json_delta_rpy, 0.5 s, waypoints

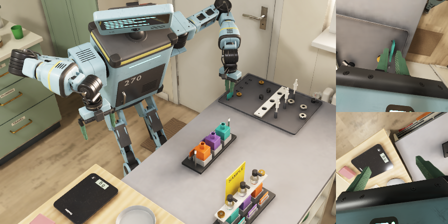R 402 -362 324, 0 0 -100, 0 100 0, 110. L 249 444 74, 0 0 -100, -97 -25 0, 18. Base. Camera 1575 -738 1362, -67 40 -63, 55 83 -6

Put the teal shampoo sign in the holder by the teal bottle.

{"right": {"position": {"x": -0.1, "y": 0.6, "z": 0.0}, "rotation": {"roll": 0.0, "pitch": 0.1, "yaw": 0.0}}, "left": {"position": {"x": -6.7, "y": 11.6, "z": 0.0}, "rotation": {"roll": 0.3, "pitch": 0.0, "yaw": -0.1}}, "base": {"forward": -0.1, "left": 0.1, "turn_left": 0.0}}
